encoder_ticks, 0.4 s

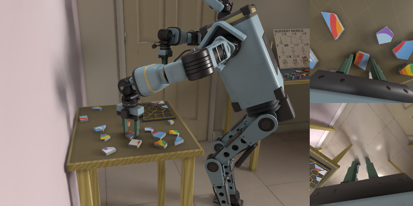R joints 107 26 -76 103 -97 100 75, 477 -88 151, 0 1 -100, 0 -100 -1, 27. L joints -32 91 37 100 86 -68 92, 382 558 20, 0 0 -100, -99 16 0, 49. Torso joints 401. Base. Camera -124 1465 542, 37 -86 -35, -92 -39 -1
3267,2349,1178,3225,949,3191,2904,27,1684,3082,2471,3185,3031,1271,3094,49,401,0,0,2048

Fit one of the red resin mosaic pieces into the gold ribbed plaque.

3267,2349,1178,3225,949,3191,2904,27,1681,3086,2466,3183,3033,1279,3095,30,401,0,0,2048
